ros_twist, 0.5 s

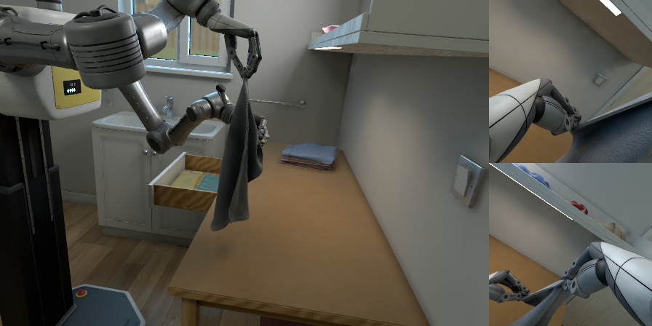R 623 -55 1305, 24 7 -97, 97 -1 24, 0, tips 17 42 135, 26 54 136, 9 54 136, -12 51 132. L 661 22 1113, 29 -88 -37, -95 -32 0, 0, tips 17 -43 134, 26 -54 136, 3 -51 135, -12 -51 131. Base. Camera 735 -912 1363, -11 94 -33, 99 14 8

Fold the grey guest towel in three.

right_twist: {linear: {x: 0.000, y: 0.000, z: 0.000}, angular: {x: 0.00, y: 0.00, z: 0.00}}
right_gripper: {position: 0.000}
right_thumb: {thumb_x: 0.000, thumb_y: 0.000, thumb_z: 0.000}
right_index: {index_x: 0.000, index_y: 0.000, index_z: 0.000}
right_middle: {middle_x: 0.000, middle_y: 0.000, middle_z: 0.000}
right_ring: {ring_x: 0.000, ring_y: 0.000, ring_z: 0.000}
left_twist: {linear: {x: 0.000, y: 0.000, z: 0.000}, angular: {x: 0.00, y: 0.00, z: 0.00}}
left_gripper: {position: 0.000}
left_thumb: {thumb_x: 0.000, thumb_y: 0.000, thumb_z: 0.000}
left_index: {index_x: 0.000, index_y: 0.000, index_z: 0.000}
left_middle: {middle_x: 0.000, middle_y: 0.000, middle_z: 0.000}
left_ring: {ring_x: 0.000, ring_y: 0.000, ring_z: 0.000}
cmd_vel: {linear: {x: 0.000, y: 0.000}, angular: {z: 0.000}}
